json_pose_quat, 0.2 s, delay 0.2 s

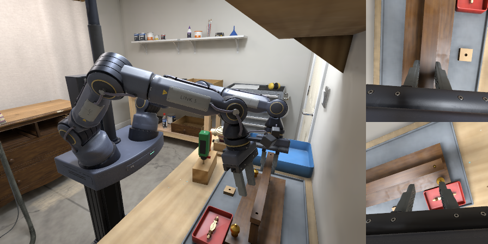R 660 -122 190, 27 0 -96, -24 -97 -7, 44. L 698 82 138, 0 -32 -95, -100 1 0, 25. Base. Camera 722 -597 542, -46 82 -33, 88 48 -1
{"right": {"position": [0.660, -0.122, 0.190], "rotation": [0.016, -0.983, 0.123, -0.136], "gripper": 0.044}, "left": {"position": [0.698, 0.082, 0.138], "rotation": [0.116, 0.696, -0.700, 0.116], "gripper": 0.025}, "base": [0.000, 0.000, 0.000]}

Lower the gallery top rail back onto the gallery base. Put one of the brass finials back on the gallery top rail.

{"left": {"position": [0.697, 0.083, 0.134], "rotation": [0.115, 0.696, -0.700, 0.116], "gripper": 0.010}}
